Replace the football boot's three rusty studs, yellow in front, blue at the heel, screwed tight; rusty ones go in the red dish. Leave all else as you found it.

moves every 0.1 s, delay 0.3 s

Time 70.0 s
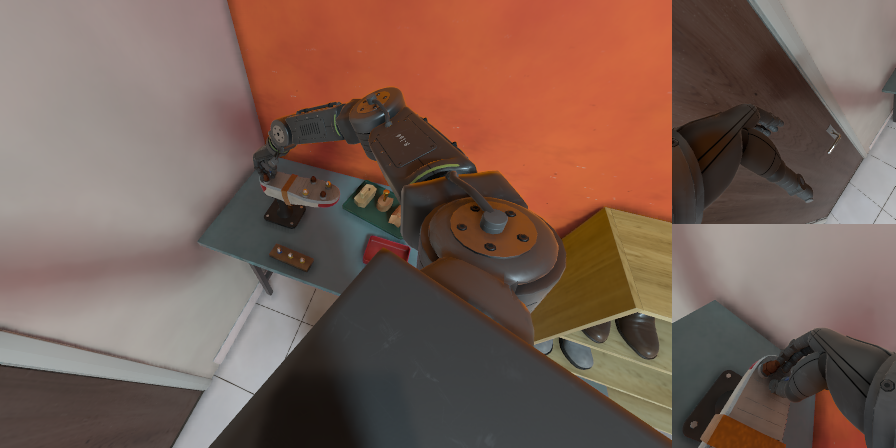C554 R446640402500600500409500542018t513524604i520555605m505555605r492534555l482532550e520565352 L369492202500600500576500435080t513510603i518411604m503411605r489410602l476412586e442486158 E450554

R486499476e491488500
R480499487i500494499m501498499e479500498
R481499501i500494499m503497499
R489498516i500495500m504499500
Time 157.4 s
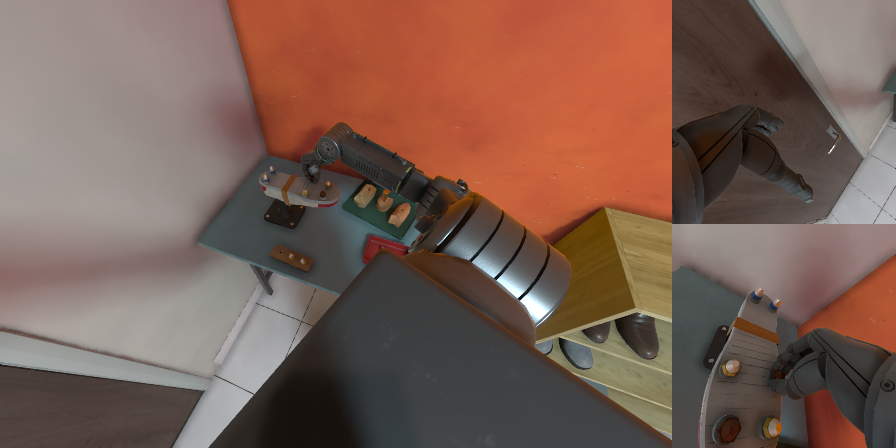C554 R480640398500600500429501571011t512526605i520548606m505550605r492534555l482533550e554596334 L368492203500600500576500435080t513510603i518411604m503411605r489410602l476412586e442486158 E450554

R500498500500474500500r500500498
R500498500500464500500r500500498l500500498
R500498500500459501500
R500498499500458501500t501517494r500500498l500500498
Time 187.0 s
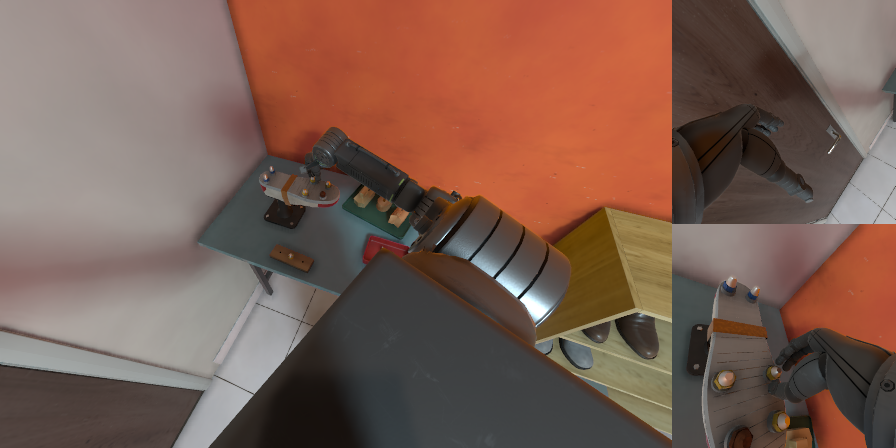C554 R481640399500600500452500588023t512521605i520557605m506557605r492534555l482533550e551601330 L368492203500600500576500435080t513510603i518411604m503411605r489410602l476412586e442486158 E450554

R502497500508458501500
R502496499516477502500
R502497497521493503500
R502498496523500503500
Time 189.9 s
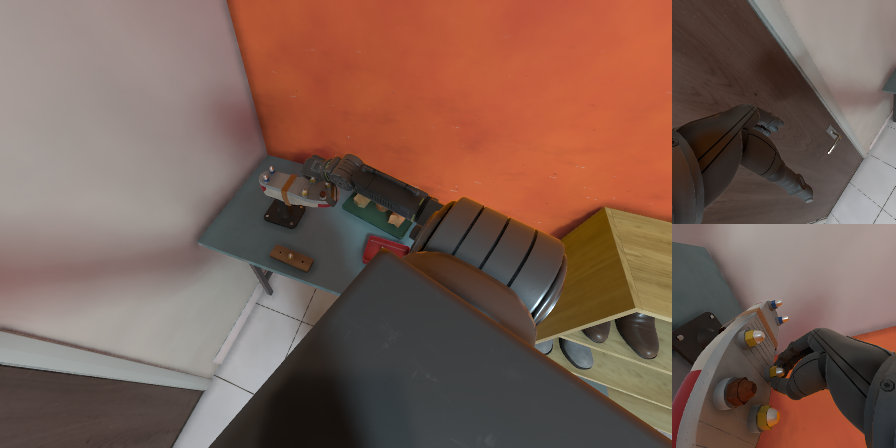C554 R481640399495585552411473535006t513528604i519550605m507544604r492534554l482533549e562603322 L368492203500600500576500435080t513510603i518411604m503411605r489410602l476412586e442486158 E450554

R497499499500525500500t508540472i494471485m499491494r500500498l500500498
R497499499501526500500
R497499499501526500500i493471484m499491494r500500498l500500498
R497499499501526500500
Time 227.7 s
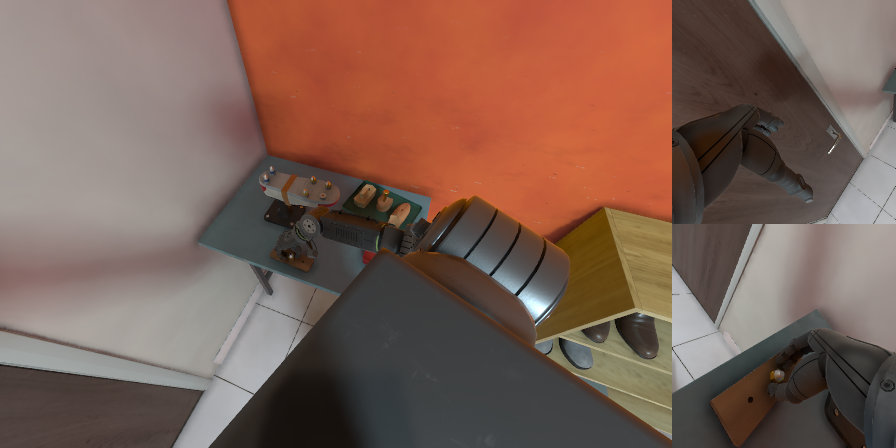C554 R462683353501600500400501506027t512520605i520559605m505559605r492534555l482533550e544613318 L368492203500600500576500435080t513510603i518411604m503411605r489410602l476412586e442486158 E450554

Rt500505500i500494500m500496500
Rt500505500i500494500m500496501
Rt500501499i500499499m500495500
Rm500495500
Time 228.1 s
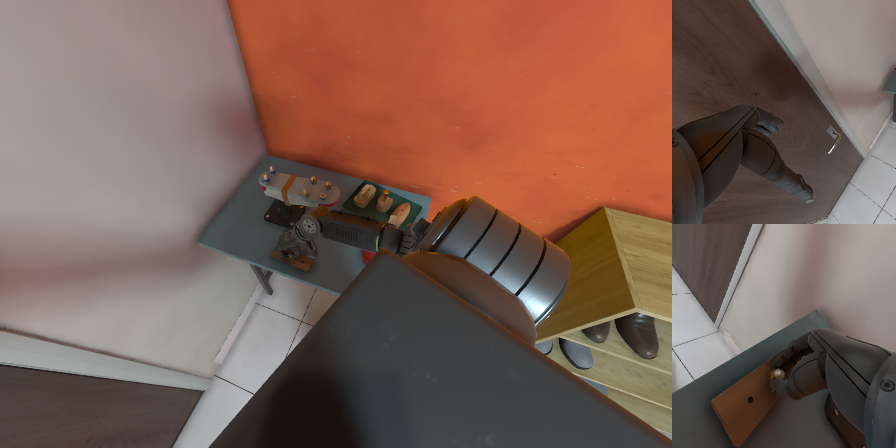C554 R462683353501600500400501506016t512525605i520553606m505555605r492534555l482533550e544613318 L368492203500600500576500435080t513510603i518411604m503411605r489410602l476412586e442486158 E450554

Rt501507498i499496499m500498499
Rt501512497i499493499m500498498r500500498l500500499
Rt501513497l500500498
Rm500496498r500500497
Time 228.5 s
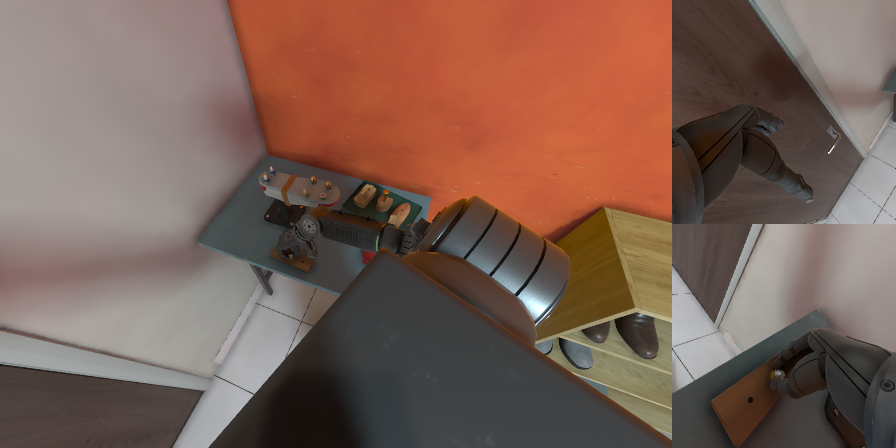C554 R462683353501600500400501506012t512525605i520551605m505551606r492534555l482533550e544613318 L368492203500600500576500435080t513510603i518411604m503411605r489410602l476412586e442486158 E450554

Rt501510497i499494498l501500498
Rr500500498l501500498
hold
Rt501510497m499495498r500500498l500500498
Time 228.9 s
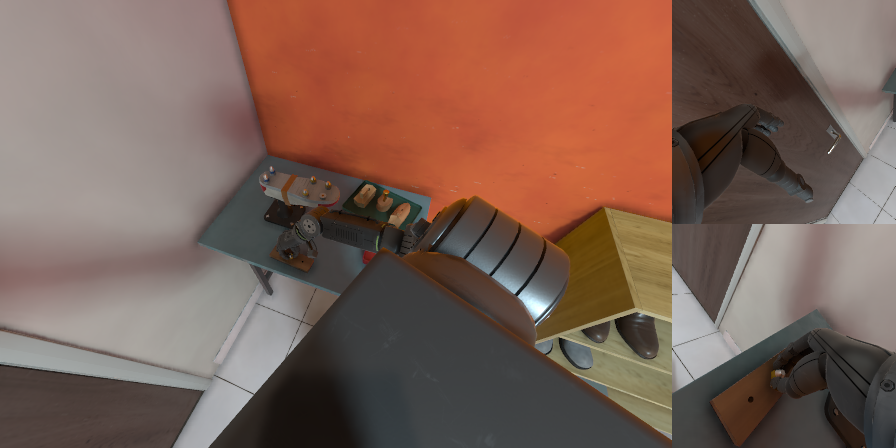C554 R462683353501600500400501506010t512528604i520549606m505552605r492534553l482533548e544613318 L368492203500600500576500435080t513510603i518411604m503411605r489410602l476412586e442486158 E450554

Rt501511497i498494498r500500498l500500498
R500497499m499494498r500500498
R500494499i499493498r500500498l500500498
R501488499r500501498l500501499
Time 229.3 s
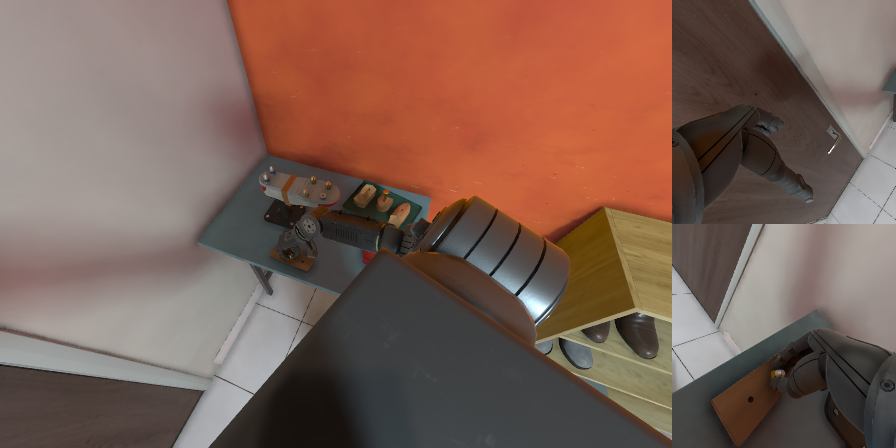C554 R462683353501600500400501506010t512528604i520549606m505552605r492534551l483533546e544613318 L368492203500600500576500435080t513510603i518411604m503411605r489410602l476412586e442486158 E450554

R501481500t502512497l500501499
R502471501
R504460504r499501499l500501499
R510450510500501500500
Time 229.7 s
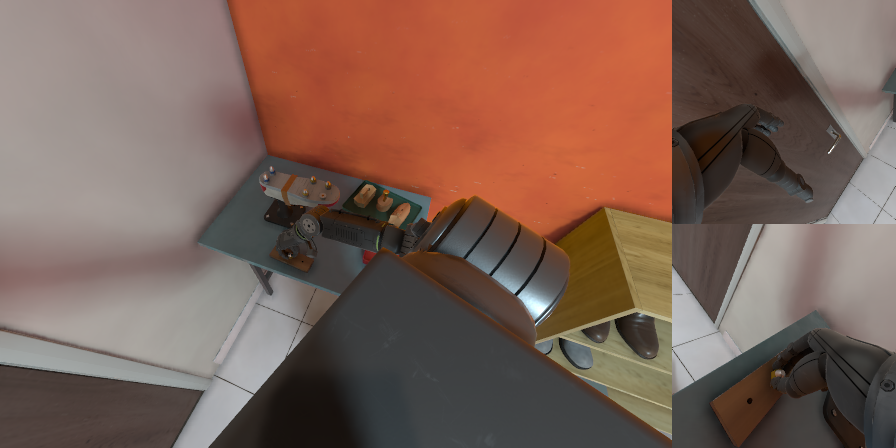C554 R462681353501600500400501505009t512528605i521548606m504551605r492534549l482533544e545613319 L368492203500600500576500435080t513510603i518411604m503411605r489410602l476412586e442486158 E450554

R516443517t501513496i498493497m501493497
R522440523500502500500r500501499
R525439526500503500500
R526438527500503500500
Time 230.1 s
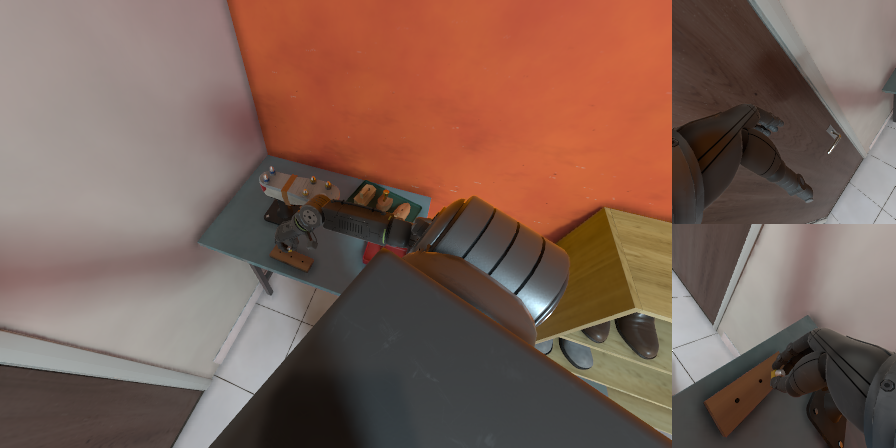C554 R463670354500600500400500506008t512528605i521548606m504551605r491535548l482535543e550610321 L368492203500600500576500435080t513510603i518411604m503411605r489410602l476412586e442486158 E450554

R526438528500503500500e522470517
R528441530499503500500
R531448533499503500500
R534460536500504500500
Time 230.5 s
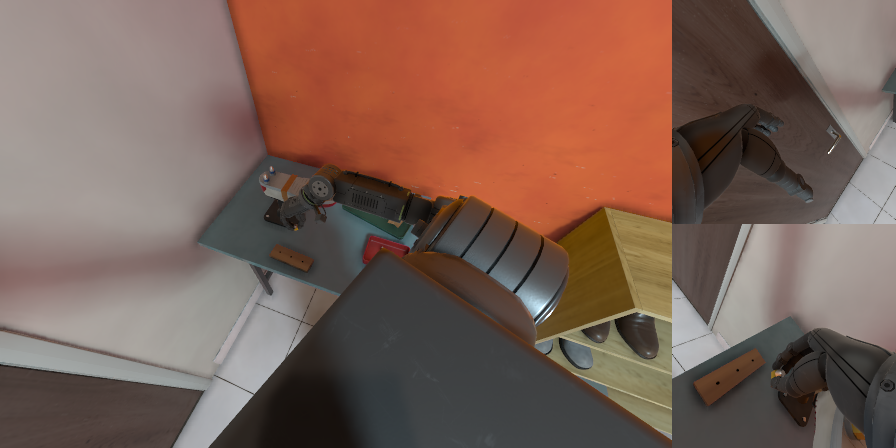C554 R470650362500600501400500509008t512528605i521547605m506551605r491536547l482535543e558600327 L368492203500600500576500435080t513510603i518411604m503411605r489410602l476412586e442486158 E450554

R536477538500504500500
R532493534500503500500
R523505524500502500500
R514509514
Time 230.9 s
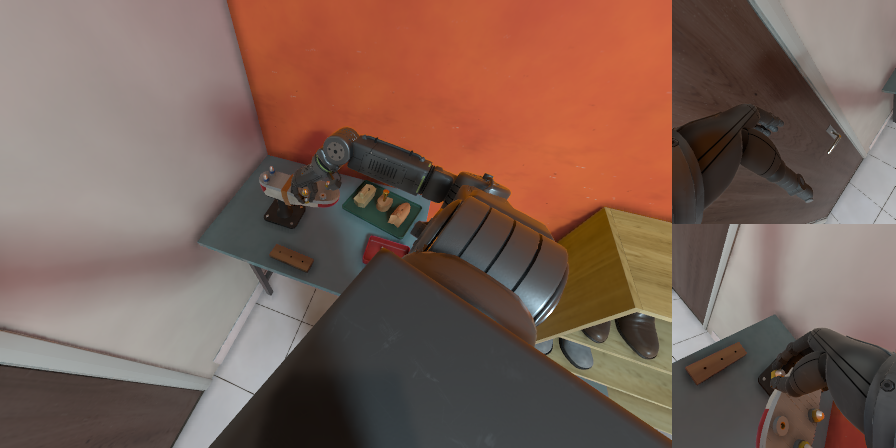C554 R479633373500600500401500512008t512528605i521547605m506551605r491536547l482535543e565590332 L368492203500600500576500435080t513510603i518411604m503411605r489410602l476412586e442486158 E450554

hold
hold
R501501499
hold
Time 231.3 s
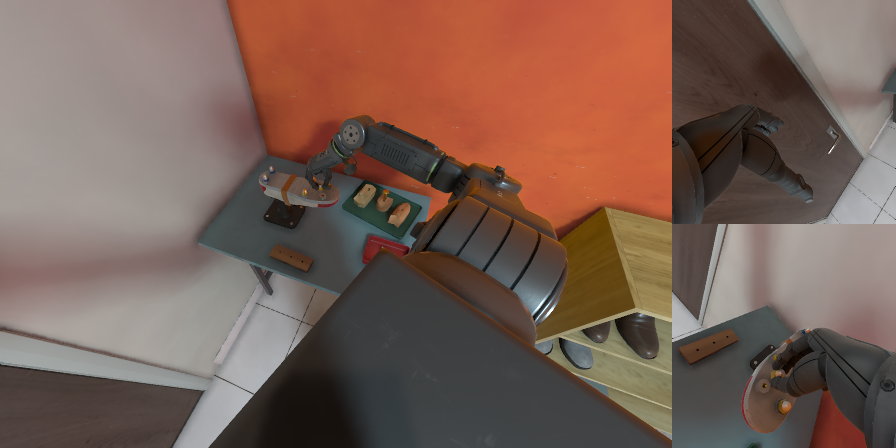C554 R488632382500600500401500515008t512528605i521547605m506551605r491536547l482535543e567588333 L368492203500600500576500435080t513510603i518411604m503411605r489410602l476412586e441486158 E450554

hold
hold
R500499499
hold
Rt502513496
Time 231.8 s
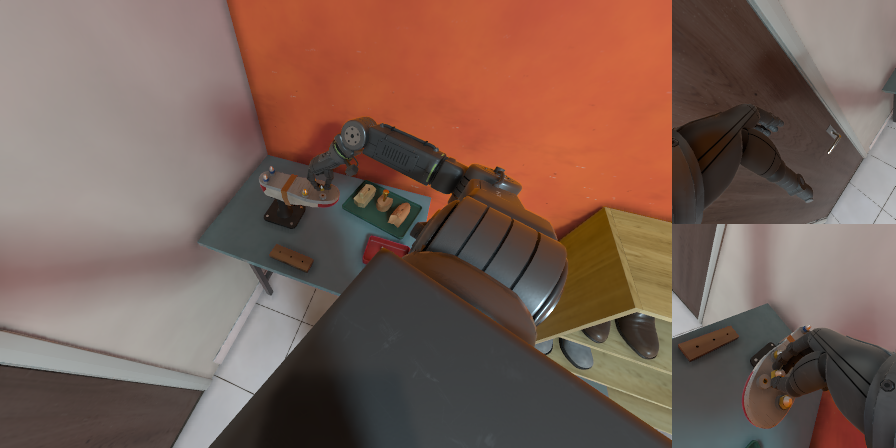C554 R488633383500600500401500515008t512528605i521547605m506551605r491536547l482535543e567588332 L368492203500600500576500435080t513510603i518411604m503411605r489410602l476412586e442486158 E450554

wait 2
R501505499
R502511498501500500500
R502514498
R502512498
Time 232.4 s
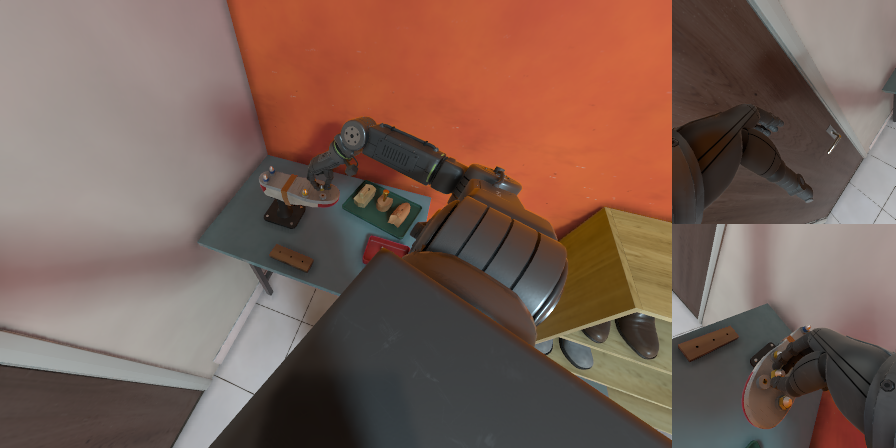C554 R488633383500600500401500515008t513528605i521547605m506551605r491536547l482535543e567588332 L368492203500600500576500435080t513510603i518411604m503411605r489410602l476412586e442486158 E450554

R501509499
R500507499
R500506499
R500505499501501500500
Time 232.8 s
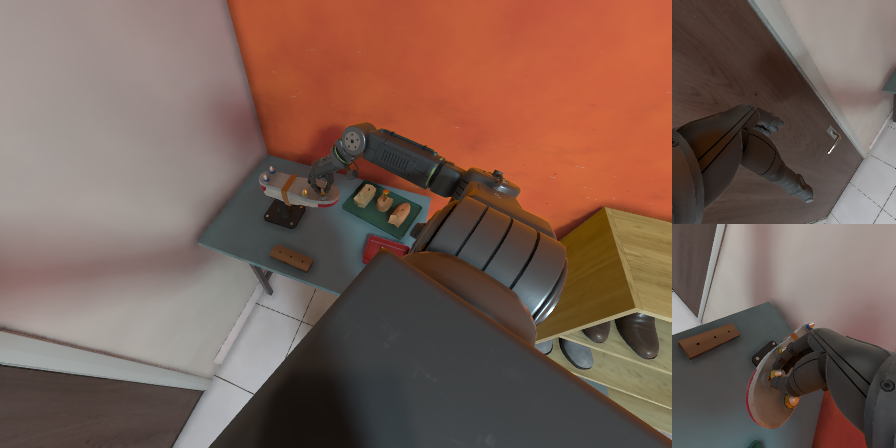C554 R489637382500600501401500515008t513528605i521547605m506551605r491536547l482535543e567589331 L368492203500600500576500435080t513510603i518411604m503411605r489410602l476412586e442486158 E450554

R500503499501506500500
R500501499501514500500
R500501499500527500500
R500501500500538500500e506511486
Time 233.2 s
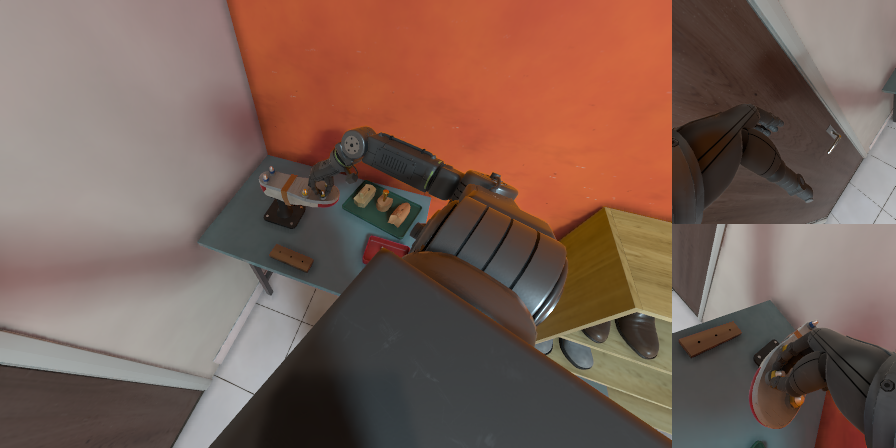C554 R489640382500600501401500516008t513528605i521547605m506551605r491536547l482535543e566591331 L368492203500600500576500435080t513510603i518411604m503411605r489410602l476412586e442486158 E450554

R500501499500547500500
R500500499500551501500
R500501499500552501500
R500500500501551501500
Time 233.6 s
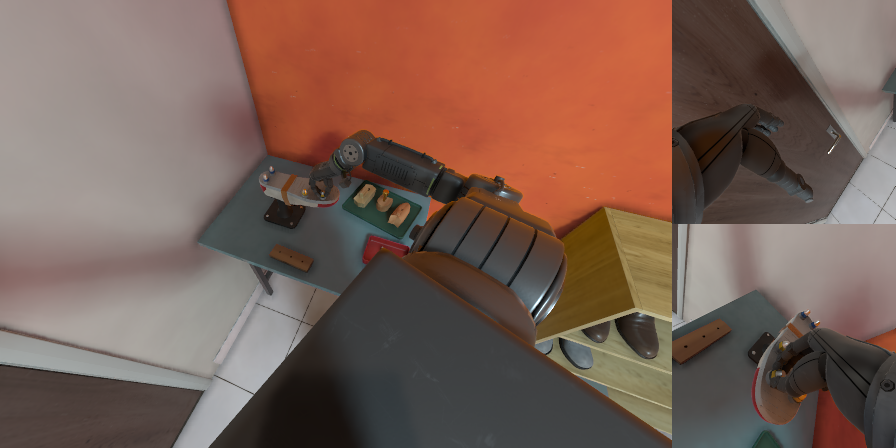C554 R489640382501600501408501538008t513528605i520547605m506551605r491536547l482535543e568591329 L368492203500600500576500435080t513510603i518411604m503411605r489410602l476412586e441486158 E450554

R500500500501541500500
R501499499501528500500
R501498499500515500500
R501496499
